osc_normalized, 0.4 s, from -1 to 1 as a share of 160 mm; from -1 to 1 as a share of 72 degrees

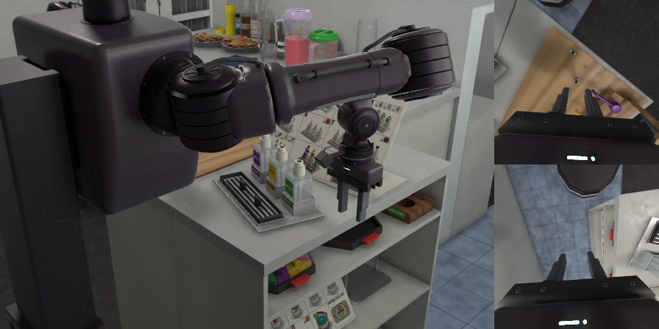R 491 -155 159, 0 0 -100, 4 100 0, 40. L 458 573 102, 0 0 -100, -51 86 0, 31. Base. Camera -378 -820 783, 59 68 -43, 75 -66 -1

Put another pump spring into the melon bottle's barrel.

[0.000, 0.000, 0.000, 0.000, 0.000, 0.000, 0.27, -0.010, -0.003, -0.052, 0.000, 0.000, 0.000, 0.44, 0.000, 0.000, 0.000]
